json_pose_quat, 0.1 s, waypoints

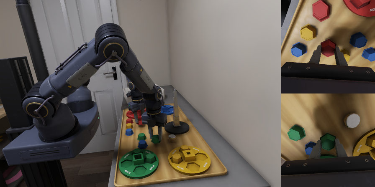R 474 -93 851, 0 0 -100, 87 -50 0, 35. L 407 114 852, 0 0 -100, 86 50 0, 35. Base. Camera 406 -795 1289, 2 96 -29, 99 -6 -10
{"right": {"position": [0.474, -0.093, 0.851], "rotation": [0.001, -0.866, -0.500, 0.001], "gripper": 0.035}, "left": {"position": [0.407, 0.114, 0.852], "rotation": [0.001, 0.499, 0.867, 0.001], "gripper": 0.035}, "base": [0.000, 0.000, 0.000]}

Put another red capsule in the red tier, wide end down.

{"right": {"position": [0.436, -0.162, 0.877], "rotation": [0.001, -0.868, -0.497, 0.001], "gripper": 0.029}, "left": {"position": [0.423, 0.193, 0.877], "rotation": [0.001, 0.401, 0.916, -0.002], "gripper": 0.031}}
